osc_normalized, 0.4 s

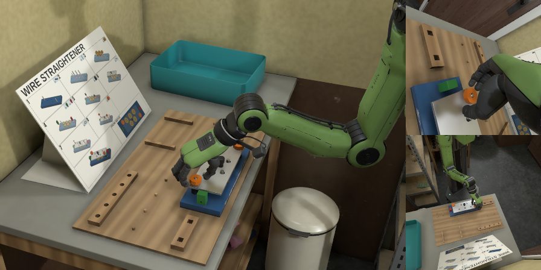R 499 -222 71, 8 -31 -95, 97 25 0, 39, tips 15 20 124, 24 74 125, 7 74 125, -10 40 66. Base. Camera 569 703 808, -8 -83 -55, -100 8 2

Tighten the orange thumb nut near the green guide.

[-0.003, 0.001, -0.002, -0.014, -0.001, 0.022, 0.35, 0.001, 0.024, 0.000, 0.000, -0.028, 0.000, 0.002, -0.036, 0.005, 0.000, 0.000, 0.000, 0.000, 0.000, 0.000]
